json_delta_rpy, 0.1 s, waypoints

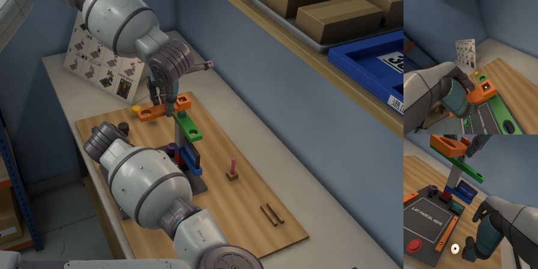R 543 97 146, 0 0 -100, 100 1 0, 28, tips 24 25 133, 24 92 135, 9 54 93. L 642 249 297, 3 4 -100, 0 -100 -4, 32, tips 22 -29 153, 31 -81 155, 6 -82 154. Base. Camera 268 -699 1057, 35 67 -65, 90 -44 3

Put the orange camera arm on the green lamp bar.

{"right": {"position": {"x": 0.4, "y": 0.4, "z": -0.1}, "rotation": {"roll": 0.0, "pitch": -0.2, "yaw": 0.0}, "thumb": {"thumb_x": 0.0, "thumb_y": -0.2, "thumb_z": 0.0}, "index": {"index_x": -0.5, "index_y": 0.0, "index_z": -0.1}, "middle": {"middle_x": 0.2, "middle_y": 0.4, "middle_z": -0.2}}, "left": {"position": {"x": -1.1, "y": 0.8, "z": -17.1}, "rotation": {"roll": 0.1, "pitch": 1.0, "yaw": 0.7}, "grip": 0.15, "thumb": {"thumb_x": 4.4, "thumb_y": -33.7, "thumb_z": -10.1}, "index": {"index_x": -1.2, "index_y": 22.1, "index_z": -7.3}, "middle": {"middle_x": 0.1, "middle_y": 9.2, "middle_z": -3.1}}, "base": {"forward": -0.4, "left": 0.6, "turn_left": 0.0}}
